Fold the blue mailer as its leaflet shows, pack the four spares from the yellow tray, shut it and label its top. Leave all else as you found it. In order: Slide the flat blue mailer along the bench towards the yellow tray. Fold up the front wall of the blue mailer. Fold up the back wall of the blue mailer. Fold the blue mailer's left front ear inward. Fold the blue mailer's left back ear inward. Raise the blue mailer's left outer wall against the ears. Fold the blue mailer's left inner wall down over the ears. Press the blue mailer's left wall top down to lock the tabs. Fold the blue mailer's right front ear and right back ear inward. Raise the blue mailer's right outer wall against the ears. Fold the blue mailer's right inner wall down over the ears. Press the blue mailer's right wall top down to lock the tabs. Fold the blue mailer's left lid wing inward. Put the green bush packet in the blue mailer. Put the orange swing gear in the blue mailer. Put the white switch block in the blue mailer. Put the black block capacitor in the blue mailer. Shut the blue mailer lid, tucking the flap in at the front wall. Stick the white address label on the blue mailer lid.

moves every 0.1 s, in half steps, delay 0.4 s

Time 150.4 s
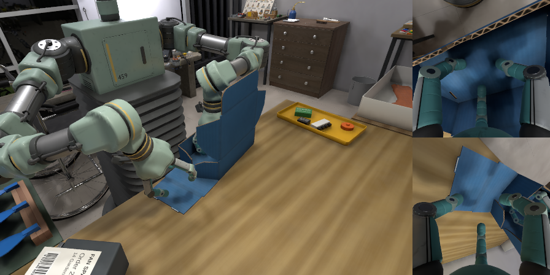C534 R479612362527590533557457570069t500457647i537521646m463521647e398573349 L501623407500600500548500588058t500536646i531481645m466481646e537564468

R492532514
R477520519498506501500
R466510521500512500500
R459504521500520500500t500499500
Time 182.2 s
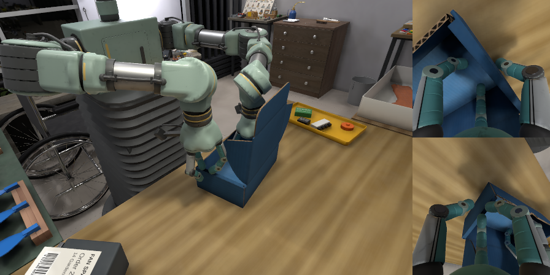C534 R494606365504600506555492583021t500477647i514509643m487509643e422536358 L530622400509599509563487576055t500536647i530484646m469481647e535556464

R497476507499502503500t500485500i532516504m468515504 L496480512503486501500t500506500i511490502m495499501
R508466528498518504500i533517502m466516502 L494444516498482504500i512490502m494498500
R526464557494538506500i525513499m474513499 L491406520488486507500t500502500i510493501m496497500
R546470580493556507500i500500499m499501499 L502382537476490515500i500502499m499497499
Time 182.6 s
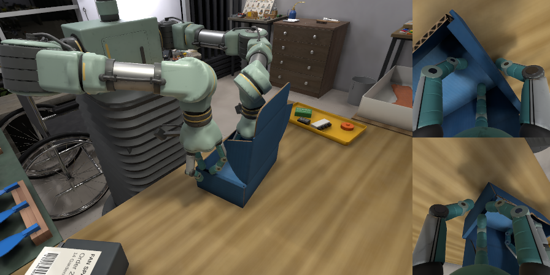C534 R494606365505600506555492583027t500475647i517510645m484511645e422536358 L530622400509599509563487577055t500537646i530483646m469483647e535556464

R559482590491568508500i489495499m511495499 L519380557466496521500i496505499
R575498566493568507500i485493500m515494500 L547404582457498529500i495506499
R585514529496560505500m510496500 L571432602449500535500
R569518501498542501500m505498500 L593456602449500535500i498502500
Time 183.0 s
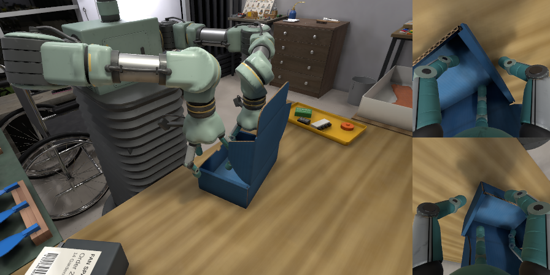C534 R498601373502600503571496570079t500462647i546525647m454525647e426532361 L530609403504600503556496582071t500541647i540475647m464480647e538551469

R542512492 L608466585452500533500
L607470546465500522500
L600472505480500513500
L572480483
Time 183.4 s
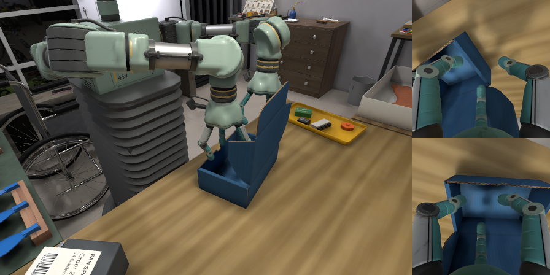C534 R509603378499600501589500546061t500462647i534519647m466520647e440534371 L539598416487597480555524580067t500541647i537479647m464479646e548553497

L540488482
hold
hold
hold
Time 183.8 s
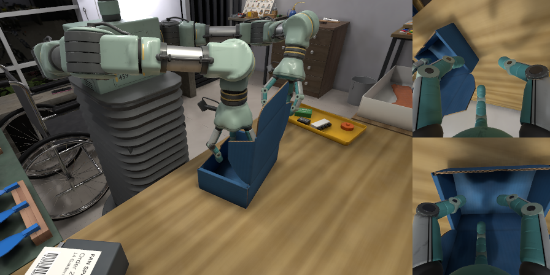C534 R512603378500600500590500543060t500462647i533519647m467519647e441535372 L555594419477591465551542575066t500541647i536480647m464479646e549555506

hold
hold
hold
R494498499
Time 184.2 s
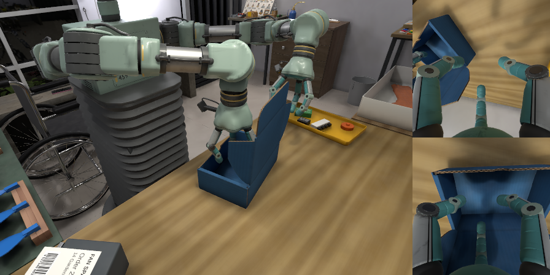C534 R512603378500600500590500543060t500462647i533519647m467519647e441535372 L558594419477591465551542575066t500541647i536480647m464479646e549555505

R492498498 L494496499
R491498496
hold
hold
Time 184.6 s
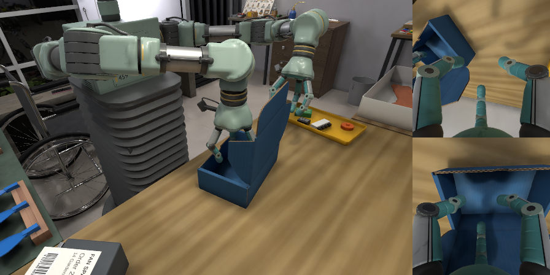C534 R512603378500600501590500543060t500462647i533519647m467519647e441535372 L558594418478591465551541575066t500541647i536480647m464479646e549555505

hold
hold
R504522500498496501500 L490498488
R509548499498492501500 L481496474498498501500
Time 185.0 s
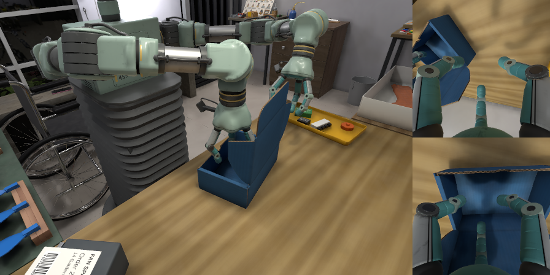C534 R511603377500600500590500543060t500462647i533519647m467519647e441535371 L557594418478591465551541575066t500541647i536480647m464479646e549555504

R509580499 L475496461499496503500
R503594498 L474496459499494503500
R500586500 L480496468
R497568499
R497550502
